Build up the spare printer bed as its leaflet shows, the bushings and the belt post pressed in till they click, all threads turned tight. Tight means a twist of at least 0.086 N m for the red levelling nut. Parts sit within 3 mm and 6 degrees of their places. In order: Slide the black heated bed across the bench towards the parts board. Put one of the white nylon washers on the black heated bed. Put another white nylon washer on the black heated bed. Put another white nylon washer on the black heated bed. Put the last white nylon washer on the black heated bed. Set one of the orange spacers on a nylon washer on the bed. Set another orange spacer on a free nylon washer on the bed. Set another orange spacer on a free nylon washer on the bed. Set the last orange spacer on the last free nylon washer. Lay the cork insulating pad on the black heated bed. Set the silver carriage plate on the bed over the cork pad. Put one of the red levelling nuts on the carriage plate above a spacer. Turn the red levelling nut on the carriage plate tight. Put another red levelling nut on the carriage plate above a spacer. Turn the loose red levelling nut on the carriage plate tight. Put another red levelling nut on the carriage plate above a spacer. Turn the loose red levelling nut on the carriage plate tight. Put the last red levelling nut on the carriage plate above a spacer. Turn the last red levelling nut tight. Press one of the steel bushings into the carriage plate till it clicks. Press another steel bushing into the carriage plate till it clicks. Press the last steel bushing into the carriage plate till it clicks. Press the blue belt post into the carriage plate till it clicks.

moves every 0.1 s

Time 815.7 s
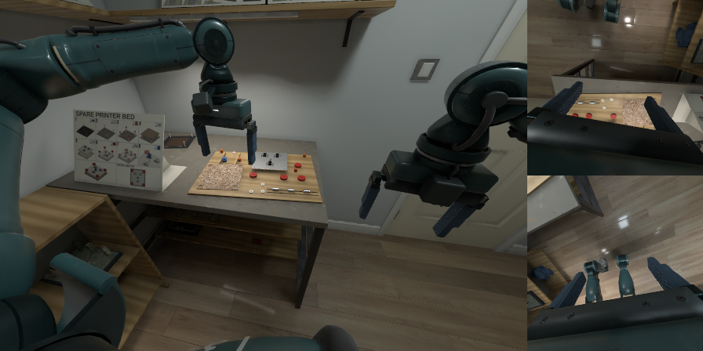C535 R562563301500600499595500468110e619518253 L479550339500600501406500533110e411507309

hold
R500498500 L500498500
R500493500e500493500 L500493500e500493500
R500486500e500485500 L500486500e500485500
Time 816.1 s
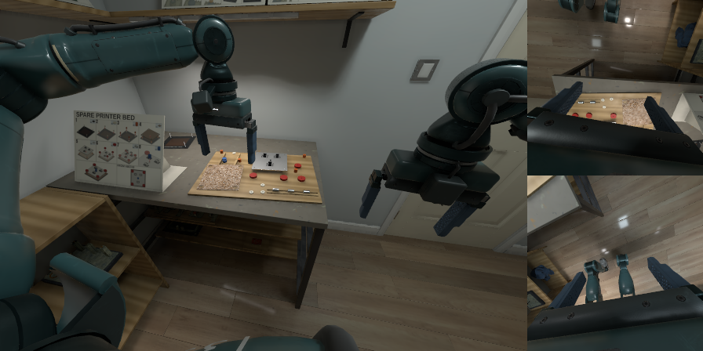C535 R562562301500600499595500468110e619519253 L479549339500600501406500533110e411508309

R500479500e500479500 L500479500e500479500
R500475500e499477500 L500474500e501477500
R500474500e499477500 L500474500e501477500
R500476500e500478500 L500477500e500478500
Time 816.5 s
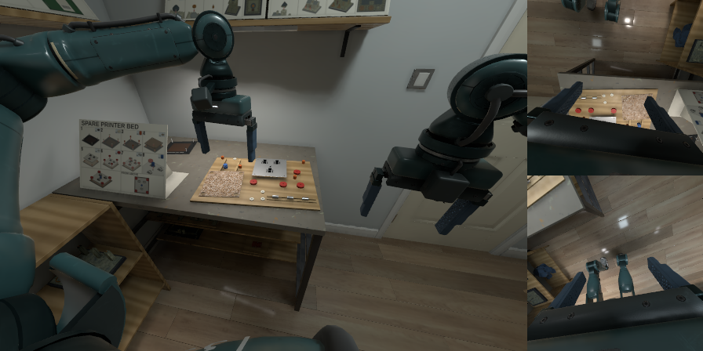C535 R562561301500600499595500468110e619519253 L479548339500600501406500533110e412507309

R500479500e500479500 L500479500e500479500
R500480500e500479500 L500480500e500480500
R500480500e500480500 L500480500e500480500
R500480500e500480500 L500480500e500480500
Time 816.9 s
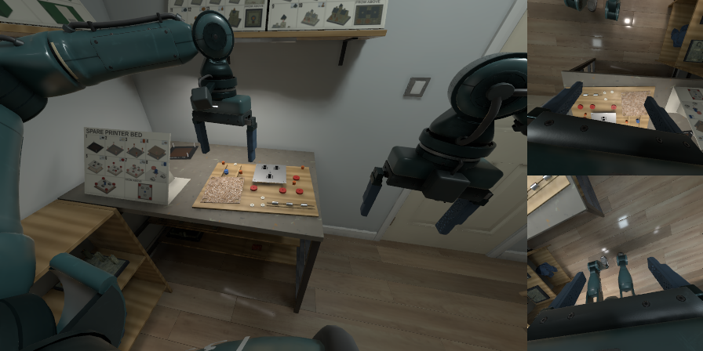C535 R562561301500600499595500468110e619519253 L479548339500600501406500533110e412507309

R500480500e500480500 L500480500e500480500
R500481500e500480500 L500481500e500480500
R500480500e500480500 L500480500e500480500
R500482500e500481500 L500482500e500480500
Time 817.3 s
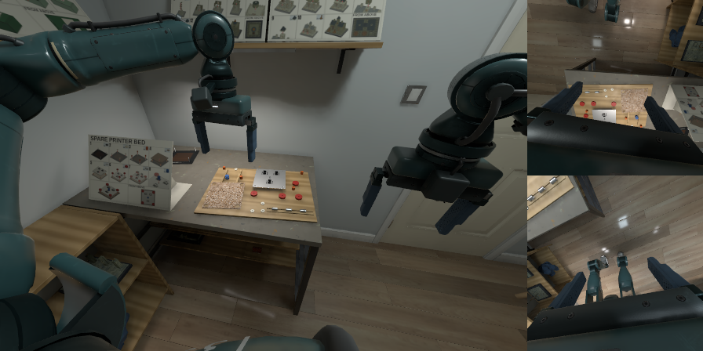C535 R562561301500600499595500468110e619519253 L479548339500600501406500533110e412507309

R500486500e501483500 L500486500e499482501
Re501490500 L500493500e499489501
R500499500
hold
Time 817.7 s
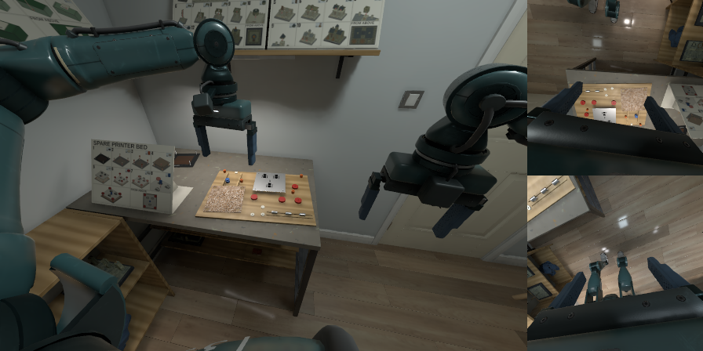C535 R562563301500600499595500468110e619519253 L479550339500600501406500533110e411507309

hold
hold
R511502491500502500460 L500499500500500500460
R523505482500505500460 L500500500500500500460
R533507475501507500460 L501500499500500500460
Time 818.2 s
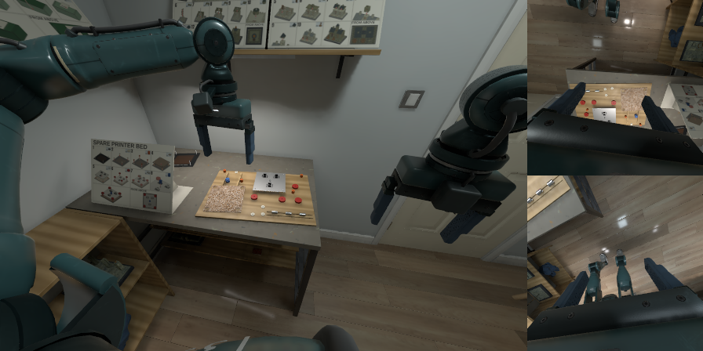C535 R566564298500600499593500465095e623520248 L479550339500600500406500533095e411507309

R539508471501509499460 L501500499500500500460
R542509468500509499460
R541509468499509500460 L498501501500499500500
R542509468499509500460e513514447 L491506504500496500500
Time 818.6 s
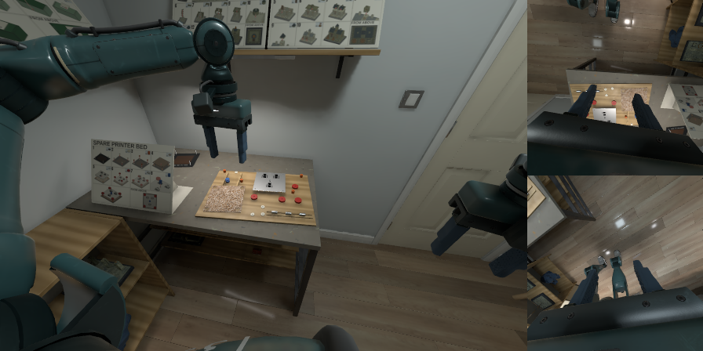C535 R583568285500600500588500453059e631527228 L479550339500600500405500532059e411507309

R542509468500509500460e509514444 L482512508500492500500
R541509468500509500462 L473518512500488500500
R542510467499510499500 L468522515500485500500
R542510467499510499500 L465524517500484501500
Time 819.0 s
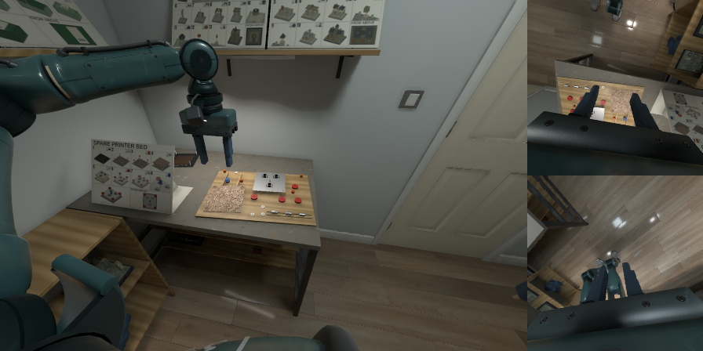C535 R601572272500600500581500441023e634534205 L469557344501600500401501517055e404512307

R542509468500509500500 L465525517500484501500
R542509468500509500500 L465524516500484500500
R542509468499509499500 L465524516500483500500e483514490
R539509470499509499500 L468522515500485500500e487510491
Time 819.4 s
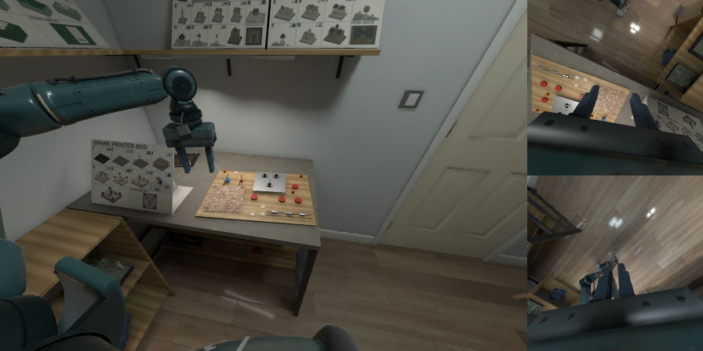C535 R619576258500600500572500431012e630541186 L454567351500600500400500492055e396520303

R535508473500508500500 L473519514500487500500
R527506480500506500500 L480514510500490501500
R518503487 L486509506500494501500
R508502494499501499500 L493504503
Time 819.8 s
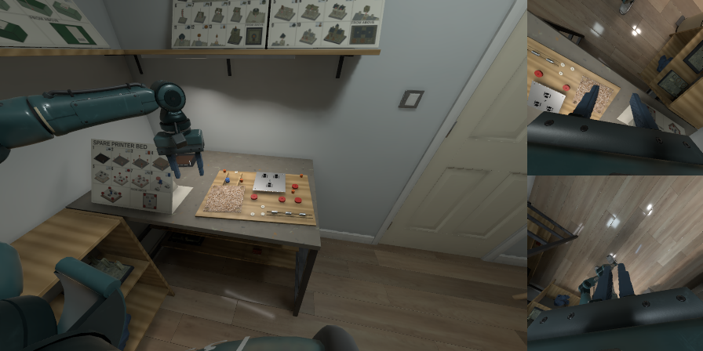C535 R631578249500600501566501425012e625544177 L445573355500600500403500478055e393522301

R503501498 L498502501500499500500
L500500500
hold
hold
hold
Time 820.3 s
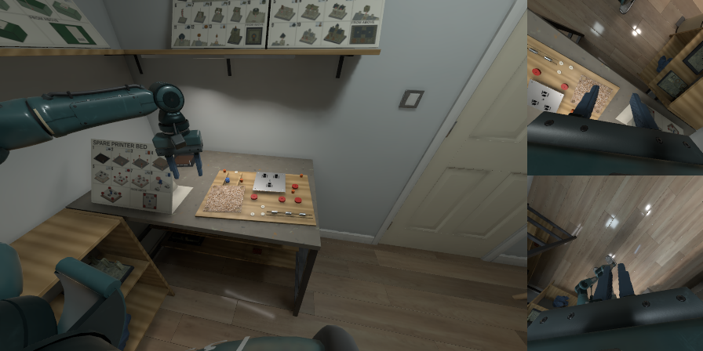C535 R632579249500600500566500425012e625544176 L444574356500600500403500477055e393523301

hold
B502503499
B505507497
B508511496
B510515495
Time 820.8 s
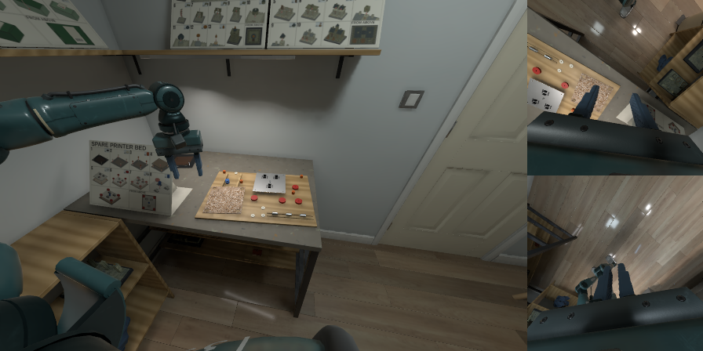C535 R632579249500600500566500425012e625544176 L444574356500600500403500477055e393523301

B512518493
B515521492
B517524491
B519526490
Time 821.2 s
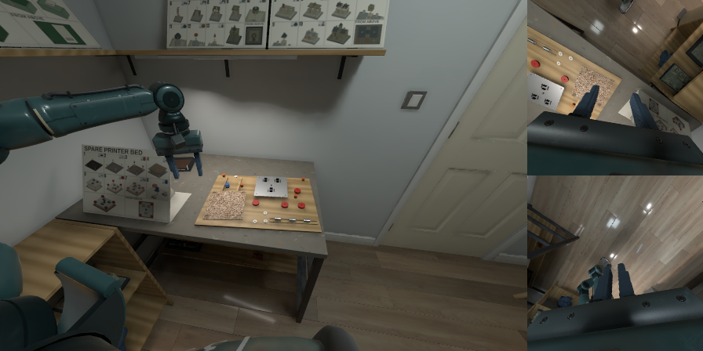C535 R632579249500600500566500425012e625544176 L444574356500600500403500477055e393523301

B521529489
B523532488
B524534487
B525535486
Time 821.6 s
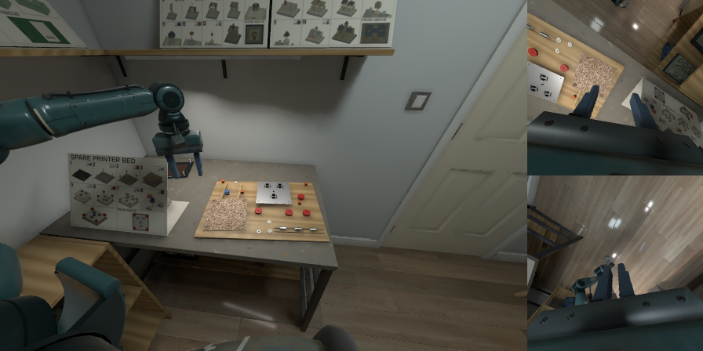C535 R632579249500600500566500425012e625544176 L444574356500600500403500477055e393523301

B526536486
B527538486
B528539486
B528539485
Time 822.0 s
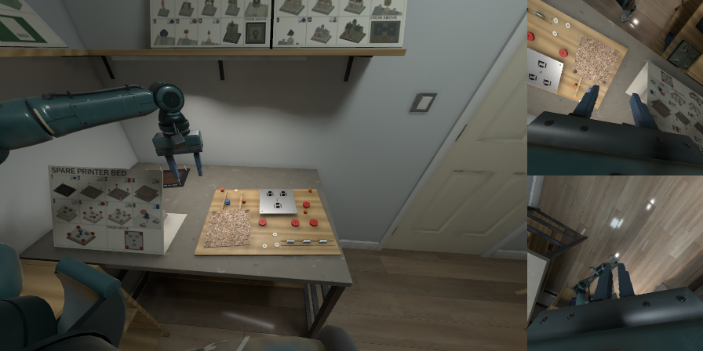C535 R632579249500600500566500425012e625544176 L444574356500600500403500477055e393523301

B528539485
B528539485
B528539485
B527538486
